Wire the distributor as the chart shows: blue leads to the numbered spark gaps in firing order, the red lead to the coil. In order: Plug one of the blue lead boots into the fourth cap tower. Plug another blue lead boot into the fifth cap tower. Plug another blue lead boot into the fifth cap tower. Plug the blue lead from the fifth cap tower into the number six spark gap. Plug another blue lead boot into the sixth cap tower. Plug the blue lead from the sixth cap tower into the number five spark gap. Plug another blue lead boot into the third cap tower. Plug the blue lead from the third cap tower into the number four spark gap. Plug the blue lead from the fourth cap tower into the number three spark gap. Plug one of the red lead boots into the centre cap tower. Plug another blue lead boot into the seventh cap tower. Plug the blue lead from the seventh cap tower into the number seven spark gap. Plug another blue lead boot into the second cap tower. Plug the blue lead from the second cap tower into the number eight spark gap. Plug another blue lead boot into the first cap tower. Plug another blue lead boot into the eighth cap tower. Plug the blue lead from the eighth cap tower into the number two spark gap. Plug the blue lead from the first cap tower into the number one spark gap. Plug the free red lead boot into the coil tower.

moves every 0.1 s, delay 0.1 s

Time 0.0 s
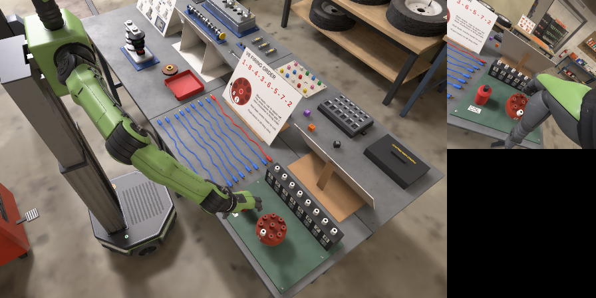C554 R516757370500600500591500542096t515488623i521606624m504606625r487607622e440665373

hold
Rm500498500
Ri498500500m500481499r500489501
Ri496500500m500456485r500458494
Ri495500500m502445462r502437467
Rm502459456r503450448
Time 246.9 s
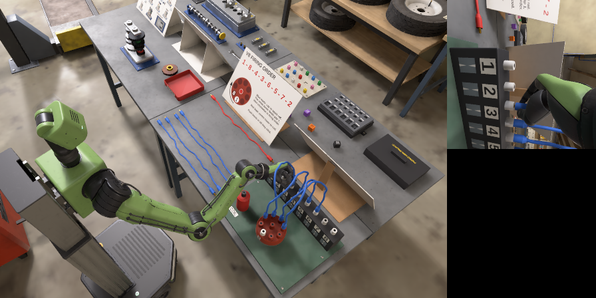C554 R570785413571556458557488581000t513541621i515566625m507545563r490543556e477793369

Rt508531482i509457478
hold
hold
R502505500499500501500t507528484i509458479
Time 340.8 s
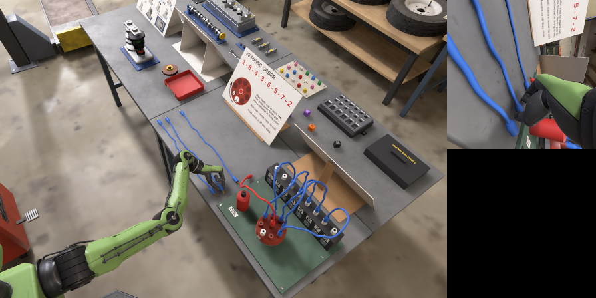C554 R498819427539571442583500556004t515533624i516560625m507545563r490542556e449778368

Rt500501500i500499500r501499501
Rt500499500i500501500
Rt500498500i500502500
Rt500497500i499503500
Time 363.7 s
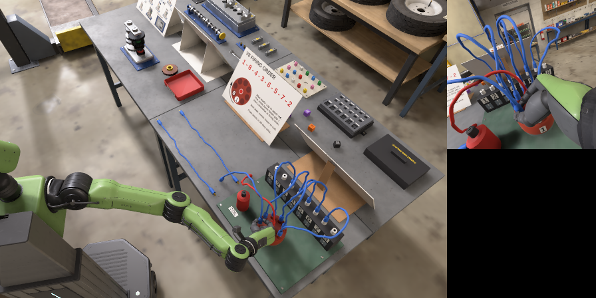C554 R536783370497561579600500504005t517532624i516559625m507546562r489543556e459764376

Rt502526489i505476489
R501504499t502530487i505473486
R501504499500501500500t502533484i505469483
Rt502536481i507466480
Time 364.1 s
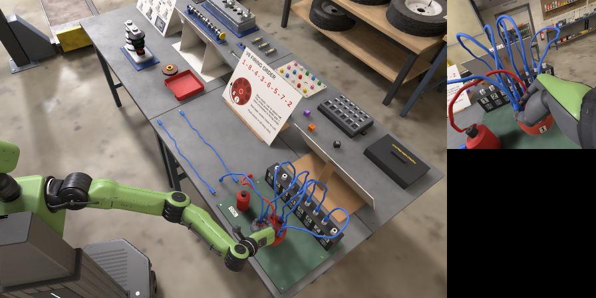C554 R536783370497562579600500504004t518533624i516558625m507546562r489543556e459764376

Rt503538480i508465479
R501504500t502537480i508465478
hold
hold
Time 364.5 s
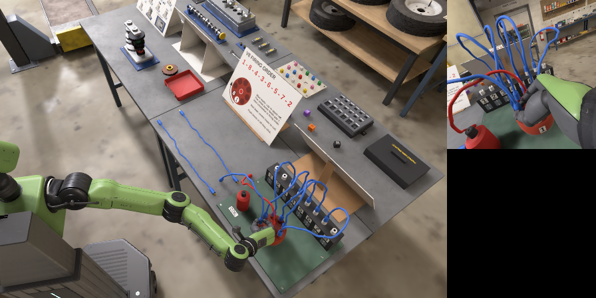C554 R536783370498561579600499504003t518534623i516558625m507546562r489543556e459764376

R501502500
R501500500
R500498500
R500496500
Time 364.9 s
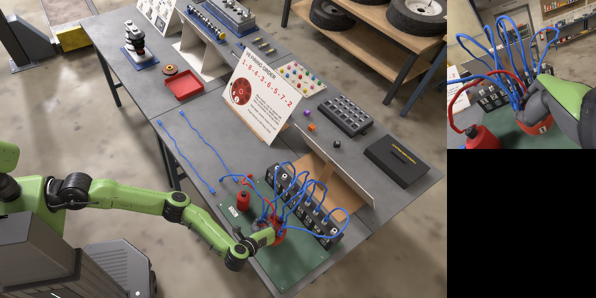C554 R537783370497561579600500504003t518534623i516558625m507546562r489543556e459764376

R500494500t501534483i507466481
R499493500t500527488i505473486m500500499r500501499
R499495500t499519493i504480491
Rt500516494i503483493
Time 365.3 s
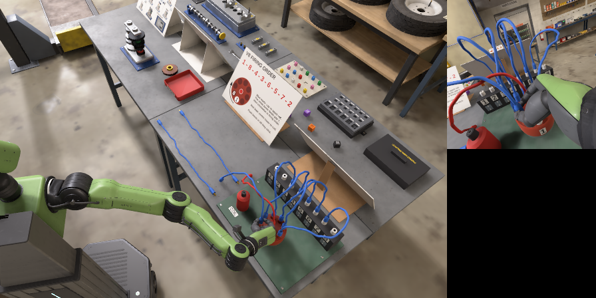C554 R537781370497561579600500504003t515534623i516559625m507546562r489543556e459763376

hold
Rt505516494m499500501
hold
Rt507517495r500499501
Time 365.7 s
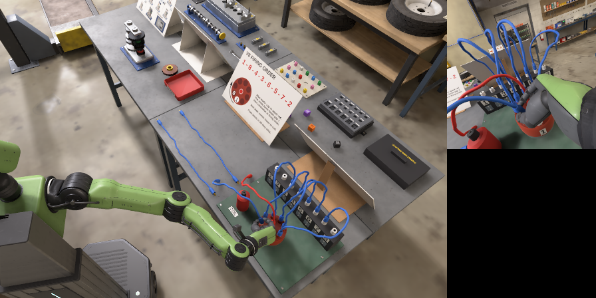C554 R537781370497561579600500504004t511533623i518558625m507546561r489544555e459763376

hold
hold
Rt507518494i501485494
hold
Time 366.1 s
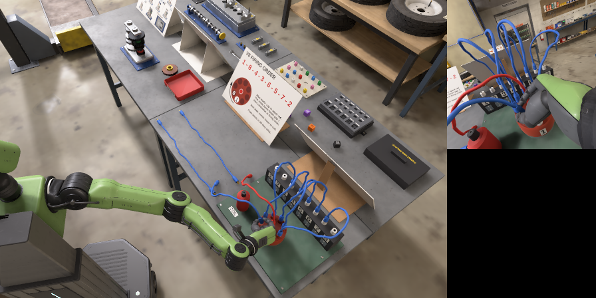C554 R537781370497561579600500504004t512532624i518558625m506546562r489543556e459763376

hold
hold
hold
hold
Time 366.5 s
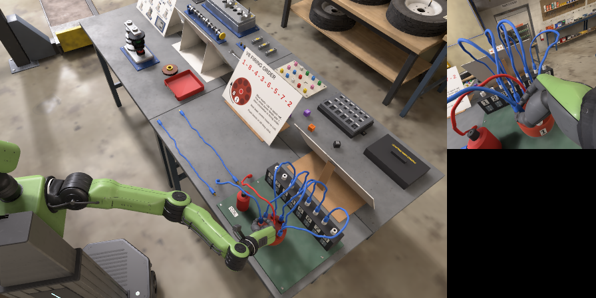C554 R537781370497561579600500504005t515532624i517558624m506546562r489543556e459763376

hold
hold
hold
hold
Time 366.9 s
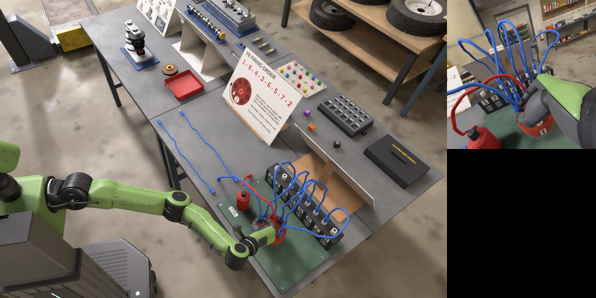C554 R537781370497561579600500504005t515532624i517558624m506546562r489543556e459763376

hold
hold
R500502502500499500500
R501504504
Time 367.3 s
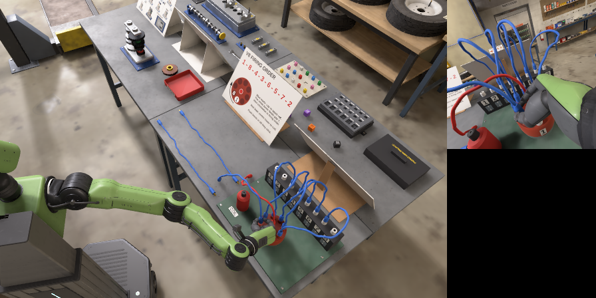C554 R537781370497561579600500504005t516532624i517558624m506546562r489543556e459763376

R501505503
R501505501
R500504500
R499503500
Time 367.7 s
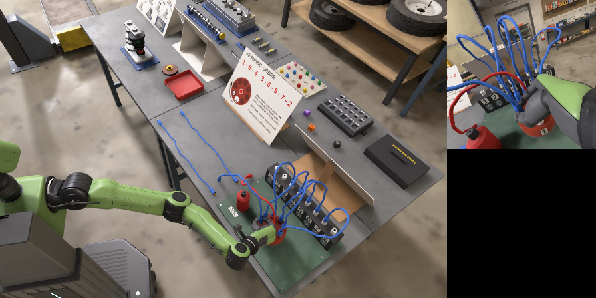C554 R537783371497561579600500504005t516532624i517558624m506546562r489543556e459763376

R499503499
R500503498
R500502497500501500500t504521492i502483493
Rt505525490i503479491
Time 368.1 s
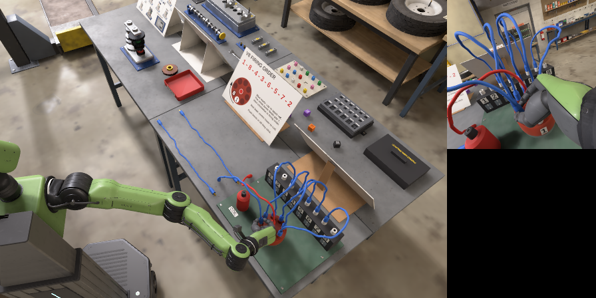C554 R537784371497562579600500504005t516532624i517558625m506546562r489543556e459764376

R499502498t505529488i504475488
R499502499t505532485i505472485
Rt505535483i505468482
Rt506538480i506464479
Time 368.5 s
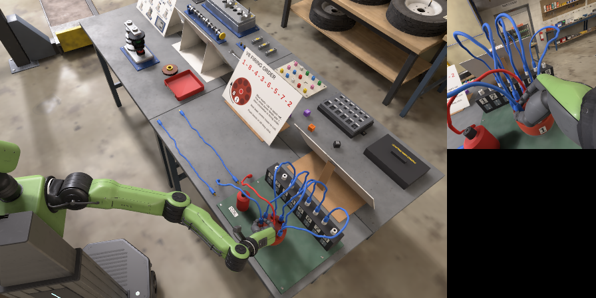C554 R537784370498561579600499504004t517533624i518559625m506546562r489543556e459764376

hold
R500501499500500501500i507465479
hold
hold
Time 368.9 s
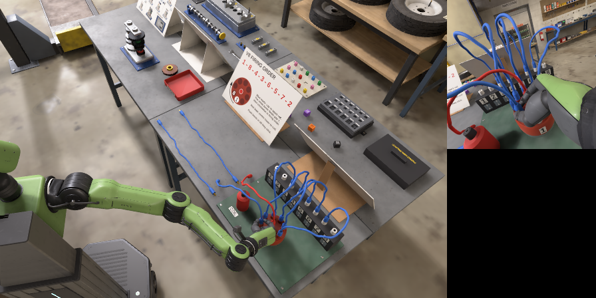C554 R537784370498561579600499503003t517534624i516559625m506546562r489543556e459764376

hold
hold
hold
R499501499
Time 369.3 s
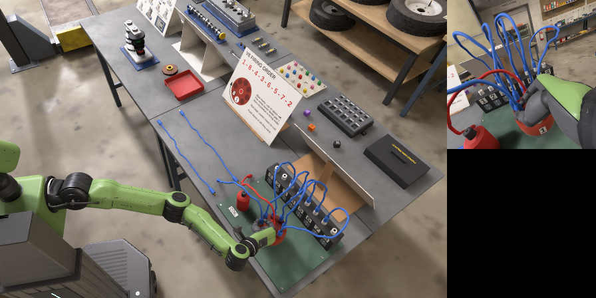C554 R537784370498561579600500503003t517534624i516559624m506546562r489543556e459764376

R498502499
R498503498
R497504498
R497505498
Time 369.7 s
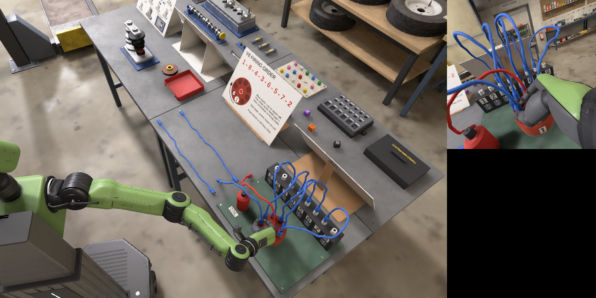C554 R537784370498561579600499503003t517534623i516559625m506546562r489543556e459764376

R498506498
R498506498
hold
Rt504537480
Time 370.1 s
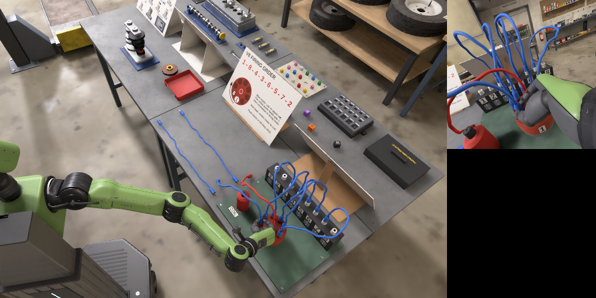C554 R537784370498561579600499503003t517534623i517559625m506546562r489543556e459765376

R498506499
hold
hold
hold
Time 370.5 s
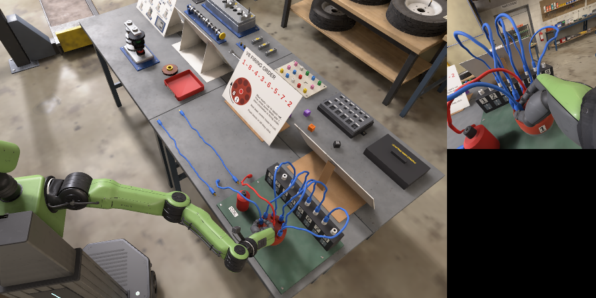C554 R537784370498561579600499503003t516535623i517560625m506546562r489543556e459765376

hold
hold
hold
hold
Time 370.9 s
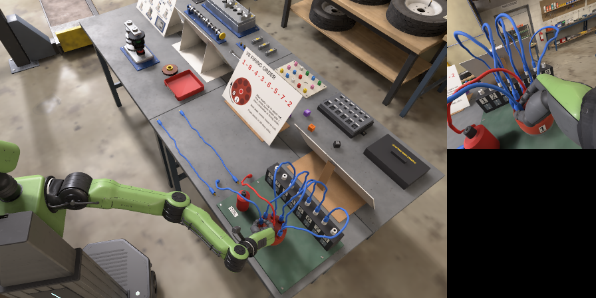C554 R537784370498561579600499503003t516535623i517559625m506546562r489543556e459765376

R499506498
hold
R499507498
hold
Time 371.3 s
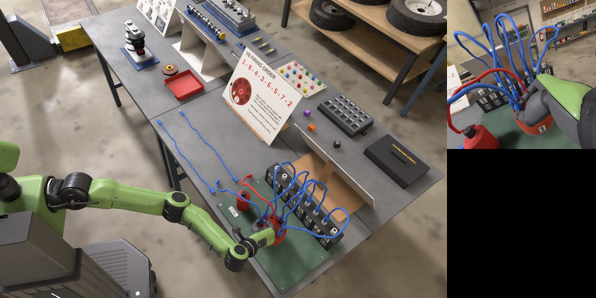C554 R537784370498561579600499503003t516535623i517559625m506546562r489543556e459765376

hold
hold
hold
R499509498
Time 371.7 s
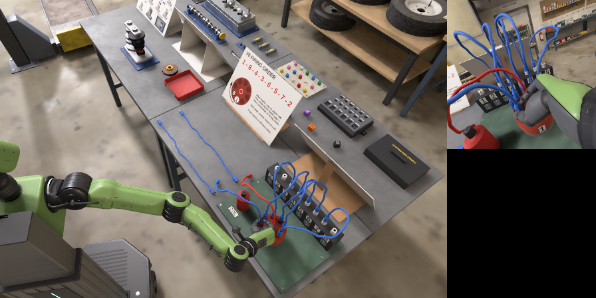C554 R537785370498561579600499503003t516535623i517559625m506546562r489543556e459765376

R498510498
R498512498t504536481i507463478
R498513498
R498515498
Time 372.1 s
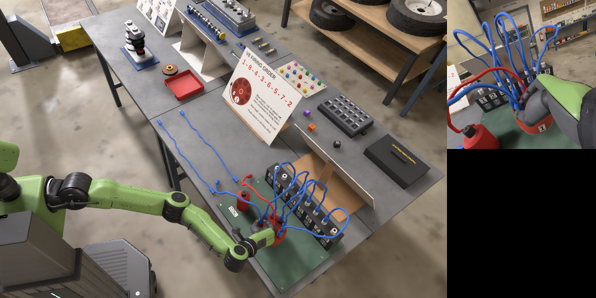C554 R536785370498561579600499503002t517536623i517561625m506546562r489543556e459765376

R497516498499499502500
R497517498
R497515498500499502500
R497511498500499502500
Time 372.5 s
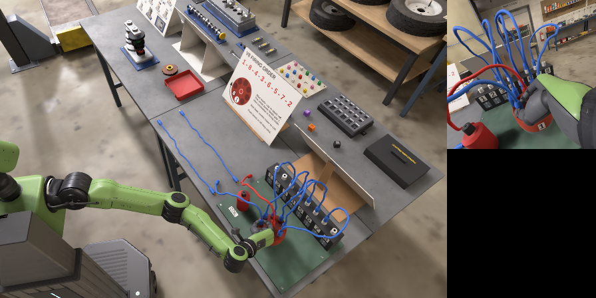C554 R536787370498562579600499504001t518539622i517564625m506546562r489543556e459766376

R498511498
hold
hold
hold
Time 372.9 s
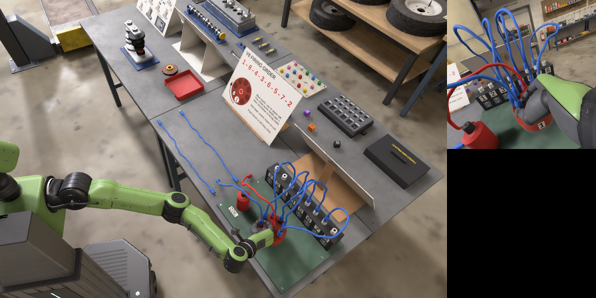C554 R536787370498561579600498504000t518540622i517565625m506546562r489543556e459766376

R501506499500500501500t501523488i504466485
R503502499500501501500t500508497i501488497
R503501499500501501500t500499500i500501500
R503502499500501501500t501500499i500504500
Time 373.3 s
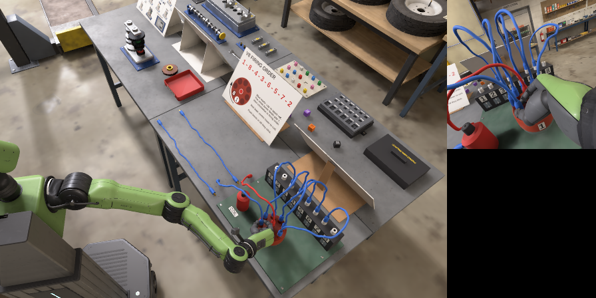C554 R536787370498561579600498504002t518538623i517563625m506546562r489543556e459766376

Rt500500499i500505500
R502498498500502500500t499500499i500504500
R501487489500505500500
R501473478500510500500
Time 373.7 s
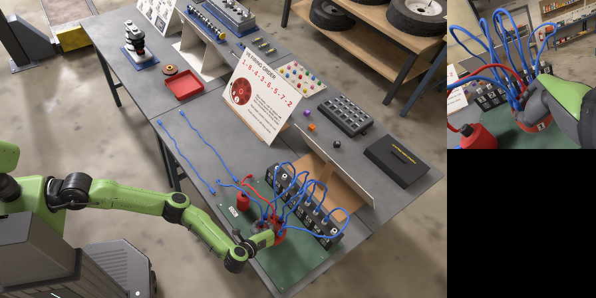C554 R537787370499561579600499502007t519534623i517566625m506546562r489543556e459766376

R499458468499514499500
R497448468498515499500t499495501i499498500m500499505r500498504
R496439486495507496500t498493502i498498500m500499506r500499505
R496435508491497494500t498492502i498499500m500500506r500500506
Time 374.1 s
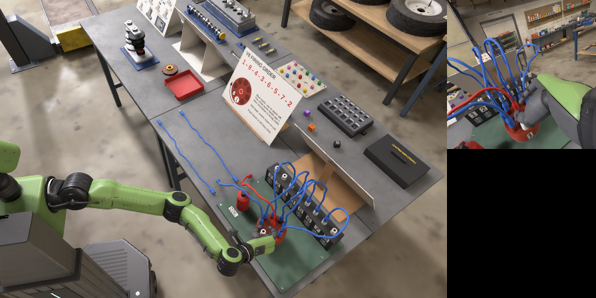C554 R537772358513562577599498485008t518534622i517569625m506545563r489542557e460762375

R495434524488491493500m500500504r501499506
R493435531487490492500t499496501i500501500
R490437535486489491500i500501500m500500502r500499503
R488439538486490491500m500500502
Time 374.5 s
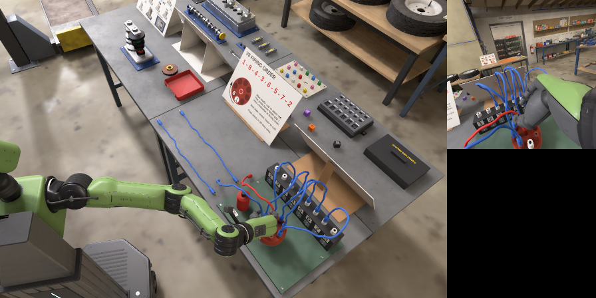C554 R535745365514572568599486494015t516526624i515568625m506545570r490541564e462750378

R486441541486491490500m500500502r500500501
R484443543486492489500m500500502
R481446544487493488500m500500502
R479448545487494487500
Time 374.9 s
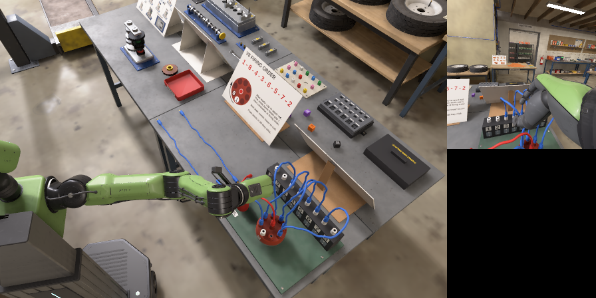C554 R530721381517583553596473511017t515525625i515569626m506544572r490540566e462739386

R476450546488494485500
R474453547488495484500m500499501
R470455548489495483500
R467458548490495482500
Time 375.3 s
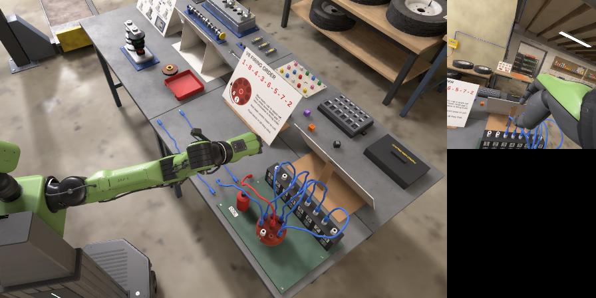C554 R521700400531586539587457525017t515525625i515569626m506544573r490540566e460731398

R463461548491495481500
R459465547492494481500
R455469546494494481500
R451472544495494480500
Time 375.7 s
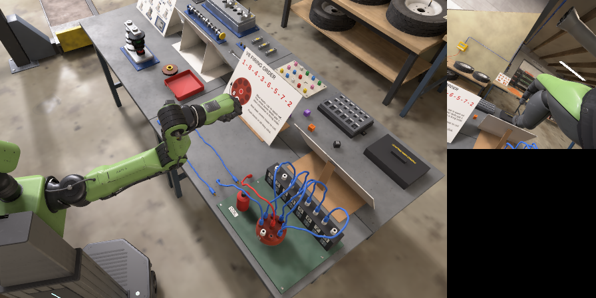C554 R506684419552580530570440538016t515525625i515569626m506543574r490540566e455729410

R448476541496493480500
R444479539498492480500
R441482535499492480500
R438486531500491479500
